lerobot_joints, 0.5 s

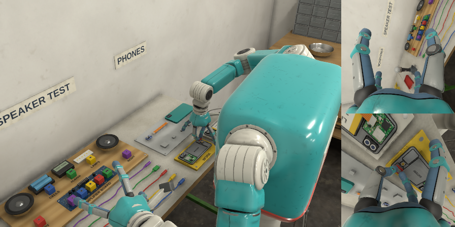R joints 53 47 -70 120 63 -88 -3, 343 -177 33, 1 -1 -100, 11 99 -1, 7, tips 0 -9 123, 79 0 120, 0 11 123, -79 0 120. L joints -14 33 81 138 -71 93 -129, 231 468 349, 87 -38 -30, -48 -80 -38, 126, tips 0 73 123, 73 0 123, 0 -73 123, -73 0 123. Torso joints 493. Base. Camera -139 823 902, 43 -70 -56, -86 -52 -2
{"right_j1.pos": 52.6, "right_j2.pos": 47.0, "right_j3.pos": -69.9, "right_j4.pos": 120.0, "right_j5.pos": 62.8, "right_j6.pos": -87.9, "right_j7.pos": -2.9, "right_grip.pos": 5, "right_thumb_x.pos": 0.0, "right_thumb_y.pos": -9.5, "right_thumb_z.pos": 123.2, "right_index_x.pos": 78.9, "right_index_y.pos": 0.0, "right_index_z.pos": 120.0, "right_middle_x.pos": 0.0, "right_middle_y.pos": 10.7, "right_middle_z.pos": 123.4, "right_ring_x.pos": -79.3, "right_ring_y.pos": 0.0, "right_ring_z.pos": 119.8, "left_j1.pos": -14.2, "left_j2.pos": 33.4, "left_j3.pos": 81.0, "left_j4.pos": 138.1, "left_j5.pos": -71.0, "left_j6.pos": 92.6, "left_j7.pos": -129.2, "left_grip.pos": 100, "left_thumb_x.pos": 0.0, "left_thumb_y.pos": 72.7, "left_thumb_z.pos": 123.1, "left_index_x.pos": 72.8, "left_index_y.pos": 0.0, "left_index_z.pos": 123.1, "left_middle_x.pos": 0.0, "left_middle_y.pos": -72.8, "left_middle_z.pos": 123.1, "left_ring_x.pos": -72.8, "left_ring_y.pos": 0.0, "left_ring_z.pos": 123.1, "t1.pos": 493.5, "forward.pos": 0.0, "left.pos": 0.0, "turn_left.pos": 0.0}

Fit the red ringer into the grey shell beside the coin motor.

{"right_j1.pos": 52.4, "right_j2.pos": 46.5, "right_j3.pos": -70.3, "right_j4.pos": 119.3, "right_j5.pos": 62.3, "right_j6.pos": -87.6, "right_j7.pos": -3.6, "right_grip.pos": 0, "right_thumb_x.pos": 0.0, "right_thumb_y.pos": -4.1, "right_thumb_z.pos": 120.4, "right_index_x.pos": 78.7, "right_index_y.pos": 0.0, "right_index_z.pos": 119.7, "right_middle_x.pos": 0.0, "right_middle_y.pos": 1.2, "right_middle_z.pos": 118.6, "right_ring_x.pos": -79.4, "right_ring_y.pos": 0.0, "right_ring_z.pos": 119.8, "left_j1.pos": -14.2, "left_j2.pos": 33.4, "left_j3.pos": 81.0, "left_j4.pos": 138.1, "left_j5.pos": -71.0, "left_j6.pos": 92.6, "left_j7.pos": -129.2, "left_grip.pos": 100, "left_thumb_x.pos": 0.0, "left_thumb_y.pos": 72.7, "left_thumb_z.pos": 123.1, "left_index_x.pos": 72.8, "left_index_y.pos": 0.0, "left_index_z.pos": 123.1, "left_middle_x.pos": 0.0, "left_middle_y.pos": -72.8, "left_middle_z.pos": 123.1, "left_ring_x.pos": -72.8, "left_ring_y.pos": 0.0, "left_ring_z.pos": 123.1, "t1.pos": 493.5, "forward.pos": 0.0, "left.pos": 0.0, "turn_left.pos": 0.0}
